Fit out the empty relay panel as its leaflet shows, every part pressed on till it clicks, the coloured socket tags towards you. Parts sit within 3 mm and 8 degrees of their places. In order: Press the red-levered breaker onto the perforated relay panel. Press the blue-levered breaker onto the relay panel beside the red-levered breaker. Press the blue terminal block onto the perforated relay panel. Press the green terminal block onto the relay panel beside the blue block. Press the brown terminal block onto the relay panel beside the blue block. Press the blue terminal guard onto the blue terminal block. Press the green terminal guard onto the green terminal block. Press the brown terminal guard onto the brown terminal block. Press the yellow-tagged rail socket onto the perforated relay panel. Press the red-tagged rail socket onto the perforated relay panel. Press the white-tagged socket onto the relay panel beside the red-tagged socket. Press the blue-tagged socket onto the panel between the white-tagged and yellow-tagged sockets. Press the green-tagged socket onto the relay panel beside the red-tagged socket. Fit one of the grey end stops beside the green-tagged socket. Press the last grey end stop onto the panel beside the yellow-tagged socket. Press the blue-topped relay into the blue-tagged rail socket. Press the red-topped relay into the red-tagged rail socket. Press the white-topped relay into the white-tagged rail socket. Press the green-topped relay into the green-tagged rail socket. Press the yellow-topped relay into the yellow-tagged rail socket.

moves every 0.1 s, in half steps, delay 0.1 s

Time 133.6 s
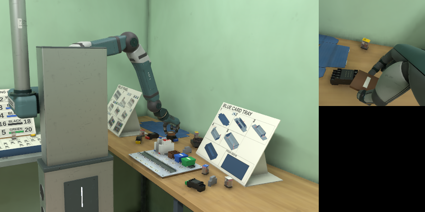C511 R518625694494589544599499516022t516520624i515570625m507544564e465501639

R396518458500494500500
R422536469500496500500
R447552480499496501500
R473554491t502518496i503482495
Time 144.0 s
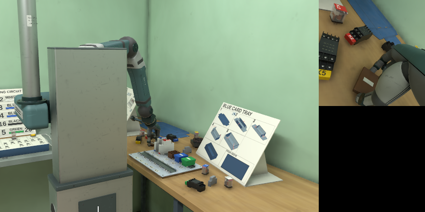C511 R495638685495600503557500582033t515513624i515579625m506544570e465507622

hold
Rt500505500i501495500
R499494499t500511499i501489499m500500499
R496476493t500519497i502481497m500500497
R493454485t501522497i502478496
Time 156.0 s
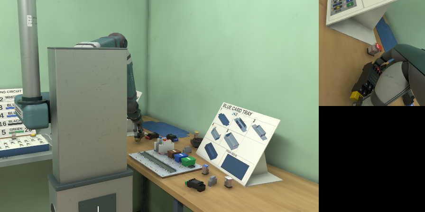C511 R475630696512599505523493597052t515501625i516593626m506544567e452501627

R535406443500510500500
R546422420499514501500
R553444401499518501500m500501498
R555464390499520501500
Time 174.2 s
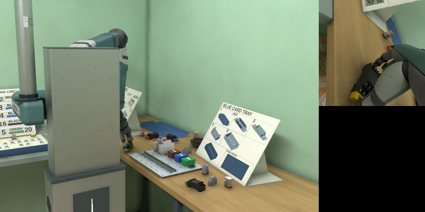C511 R464636661523597502520493598059t515496625i515596625m506543574e452498636

Rt500504500
Rt500504500i500497500
Rt500502501i500497501m500500499
Rm500500497
Rt500504500i500495500
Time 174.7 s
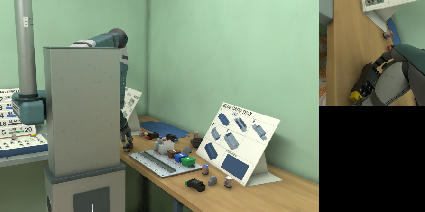C511 R464636661523597502520493598055t515498624i515594625m506543574e452498636

Ri500495500m500500497
hold
hold
hold
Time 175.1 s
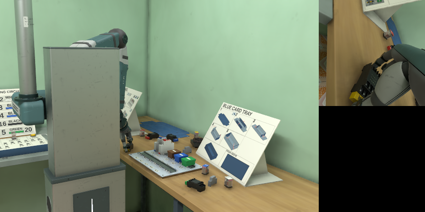C511 R464636661523597502520493598055t515498624i515593625m506543570e452498636

R500498500t500506501i500494501m500500499
R501494499t500514501i500487501m500500498
R506474494500502500500t500522501i501479500m500500497
R514454483500506500500t501525500i502477499m500500497
R536450454500516500500i502477499m500500497
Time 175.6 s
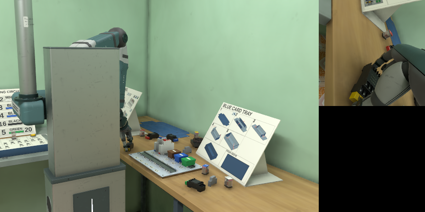C511 R464634660523597502520493598053t515499624i515592625m506543568e452495635

R559458424500526500500m500500497
R570474401500532500500t501525500m500500497
R573488387500534500500m500501498
R572494381499538499500
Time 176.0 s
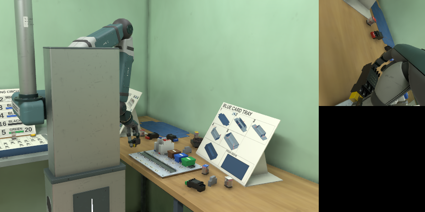C511 R475625646523597499536493593053t515499624i516591625m506544565e461487625

R575496381499540499500
R579498382499540499500
R582498385497542500500
R582498388499540501500
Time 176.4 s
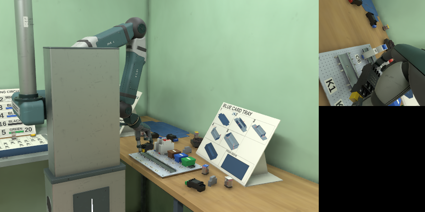C511 R490624621522597493561492579053t515499624i516591625m506544564e477487610

R578500395499538499500
R569504405499532499500
R555510420499526499500
R537520441499518499500
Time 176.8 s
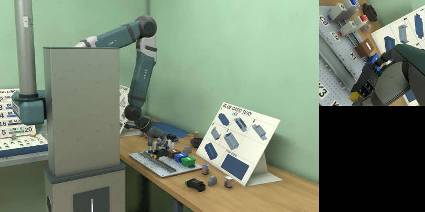C511 R506624600518597487580493559053t515499624i516591625m506544564e487486591

R519526463500512500500
R510518481
hold
R501500496499500499500
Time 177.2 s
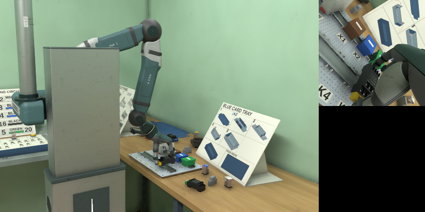C511 R511628591517597485586493551053t515499624i516591625m506544564e491490585

hold
R500502500
R500506500
R501510499
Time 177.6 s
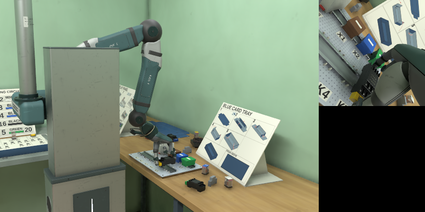C511 R511628591517597485586493551053t515499624i516591625m506544564e491491584

R501512499
R501512499
R500510500
R500510500
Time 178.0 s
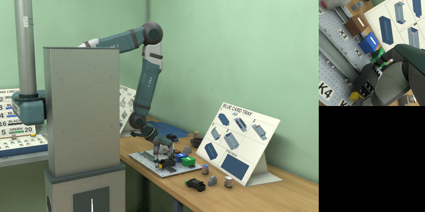C511 R511631591517597485586493551053t515499624i516591625m506544564e492493584

R500512500
R500516500
R500520500
R500522500
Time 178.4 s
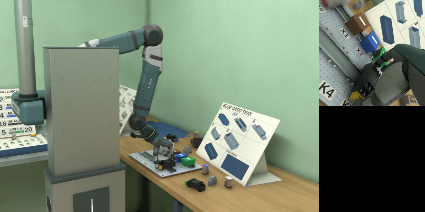C511 R511632591518597485586493551054t515499624i515591625m506544564e493495585

hold
hold
R500502500
R500492500
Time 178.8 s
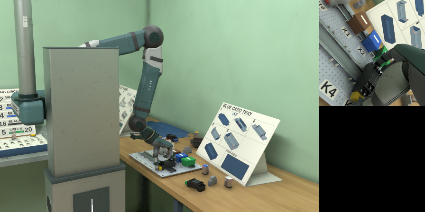C511 R511633591518597485586492551053t515499624i515591625m506544564e493496585

R500494500
R500494500
hold
hold
R500500500t500532499i501469498m500501499
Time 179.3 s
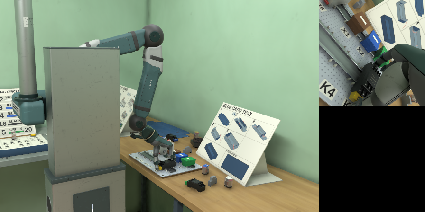C511 R511633591517597485586493551053t516499624i516591625m506544564e493495585

R500508500t500534498i501467497
R500516500t501535498i502467497
R500522500
R500522500
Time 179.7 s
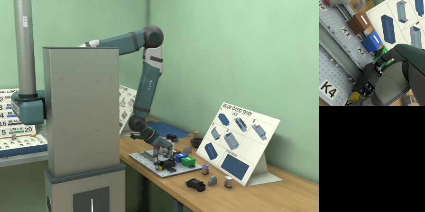C511 R511633591518597485585492551054t515499624i515591625m506545563e493496585

R500518500
R500504500
R500490500
R500490500
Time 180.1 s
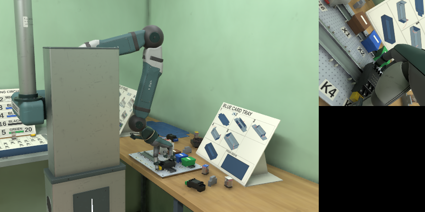C511 R511633591518597485586493551054t515499624i515591625m506545563e493496585

hold
R500494500
hold
R500492500t500533498i501469497
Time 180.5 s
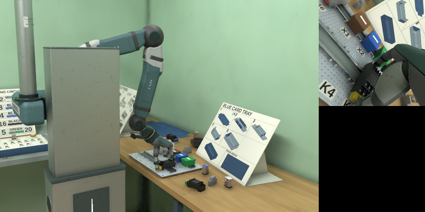C511 R511633591517597485586493551054t516499625i516591625m506545563e493496585

R500486500t500531499i501471498
R500478500t500529499i501473498
R500474500t500528499i501474498
R499484501t501527500i501475499
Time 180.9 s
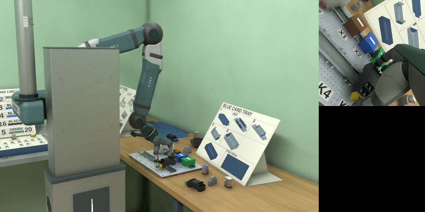C511 R511629591518597485586493551054t515499624i516591625m506545563e492493584

R499492501t501526500
Ri501476499
Rt501525500
hold
R500502500
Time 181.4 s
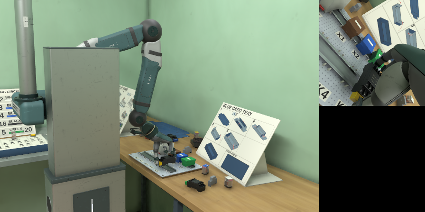C511 R511628591517597485586493551054t515499624i515591625m506545563e491490584

R500508500500500503500
R500516500497500506500
R500516500
R500512500
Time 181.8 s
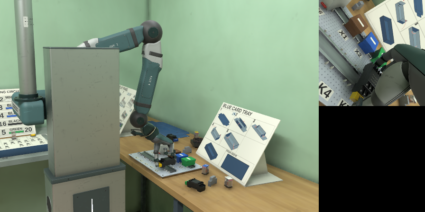C511 R511630591515598484586495552054t515499624i515591625m506545563e492492584

R500510500
R500510500
R500512500
R500516500
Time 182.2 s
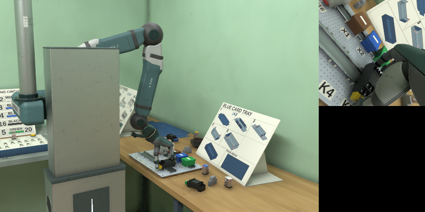C511 R511632591515598484586496552054t515499624i515591625m506545563e493494585

R500522500
R500526500
R500522500
R500516500
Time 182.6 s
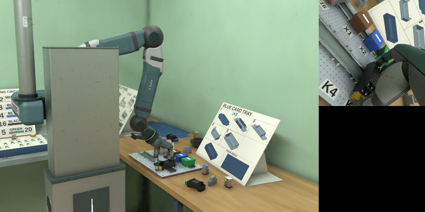C511 R511634591515597484586495552054t514499624i514591625m506545563e493496585

R500502500
R500490500
R500490500
hold
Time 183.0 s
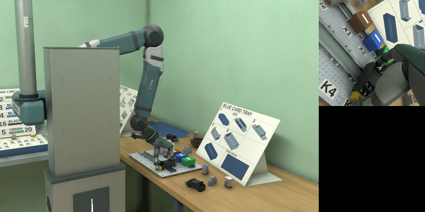C511 R511634591515598484586496552054t515499624i515591625m506545563e493495585

hold
R500498500t501532498i502469497
R500504500500500500500t501534498i502467497
R500512500t501535498
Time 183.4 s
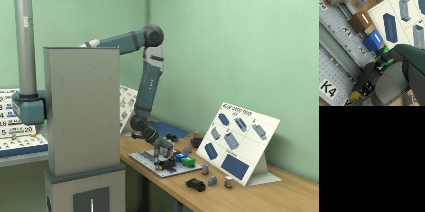C511 R511634591515598484586496552054t515499624i515591625m506545563e493495585

R500520500
R500520500
R500516500
R500504500
